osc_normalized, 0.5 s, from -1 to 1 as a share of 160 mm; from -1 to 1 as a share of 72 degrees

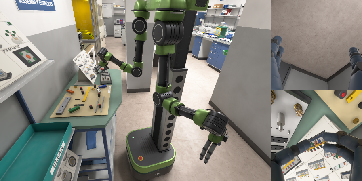R 430 -423 122, 46 -15 -87, 74 60 29, 21, tips 0 -19 129, 12 19 131, -12 19 131. L -60 576 49, -4 6 -100, -95 -33 2, 126, tips 0 75 145, 12 -74 147, -12 -74 147. Base. Camera 447 871 649, -26 -82 -51, -96 29 2

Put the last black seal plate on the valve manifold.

[0.287, 0.500, 0.001, 0.258, -0.238, -0.303, 0.67, 0.000, 0.000, 0.000, 0.000, 0.000, 0.000, 0.000, 0.000, 0.000, 0.000, 0.000, 0.000, 0.000, 0.000, 0.000, -1.00, 0.000, 0.000, 0.000, 0.000, 0.000, 0.000, 0.000, 0.000, 0.000, 0.000, 0.000, 0.000]
